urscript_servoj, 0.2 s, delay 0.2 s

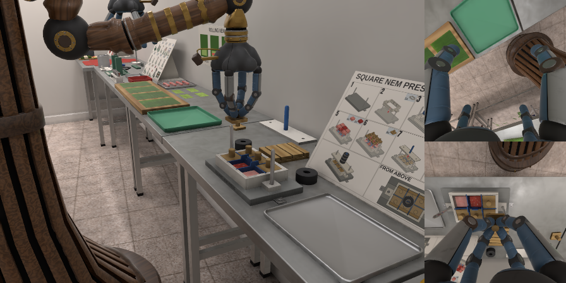R joints 63 -16 -35 119 -9 -106 -60, 418 -354 174, 1 1 -100, 87 49 1, 12, tips 0 -15 179, 16 0 179, 0 17 179, -16 0 179. L joints 80 53 -111 136 50 -104 148, 425 252 325, 0 0 -100, 0 -100 0, 195, tips 0 110 179, 110 0 179, 0 -110 179, -110 0 179. Torso joints 591. Base. Camera -236 -1057 424, 59 73 -34, 77 -63 -2
servoj([1.0983, -0.2716, -0.6185, 2.0844, -0.1520, -1.8549, -1.0543]) # right
rq_move(239) # right
set_thumb([0.000, -0.015, 0.179]) # right
set_index([0.016, 0.000, 0.179]) # right
set_middle([0.000, 0.017, 0.179]) # right
set_ring([-0.016, 0.000, 0.179]) # right
servoj([1.4009, 0.9250, -1.9330, 2.3702, 0.8758, -1.8070, 2.5769]) # left
rq_move(0) # left
set_thumb([0.000, 0.110, 0.179]) # left
set_index([0.110, 0.000, 0.179]) # left
set_middle([0.000, -0.110, 0.179]) # left
set_ring([-0.110, 0.000, 0.179]) # left
set_torso([0.591])
set_base([0.000, 0.000, 0.0000])

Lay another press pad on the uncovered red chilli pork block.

servoj([1.1463, -0.2865, -0.4726, 2.0079, -0.1296, -1.7502, -1.2329]) # right
rq_move(255) # right
set_thumb([0.000, -0.005, 0.174]) # right
set_index([0.001, 0.000, 0.171]) # right
set_middle([0.000, 0.001, 0.171]) # right
set_ring([-0.004, 0.000, 0.172]) # right
servoj([1.4008, 0.9251, -1.9331, 2.3691, 0.8755, -1.8064, 2.5762]) # left
set_base([0.000, 0.000, -0.0001])
